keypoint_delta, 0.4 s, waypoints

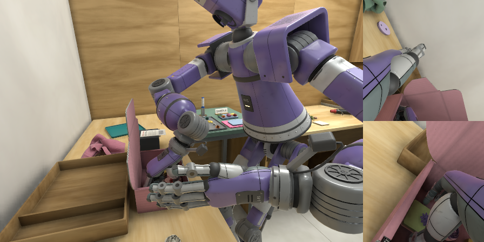R -72 370 467, 0 100 0, -98 0 -22, 39, tips 15 10 125, 15 84 125, 7 43 70, -10 42 61. L 17 169 325, -53 -18 83, 83 -32 46, 30, tips 55 -104 75, 27 -143 97, 4 -154 102, -18 -145 97. Base. Camera 387, -1 30 95, 100 4 0

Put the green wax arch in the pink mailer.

R499450501492500496512500500t500508499i500492500m500500502r500499502 L500500501504499501496502497i500500499m500500500r500500500 B500500500
